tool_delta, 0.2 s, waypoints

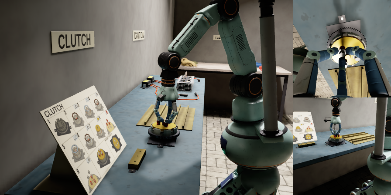R 97 382 1180, 0 100 0, -62 0 78, 21, tips 0 -19 146, 16 9 146, -16 9 146. Base. Camera 476, 1 24 97, 100 -3 0

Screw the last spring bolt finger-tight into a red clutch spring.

R500500500500500447501t500499500i501500500m500500500 B500500500
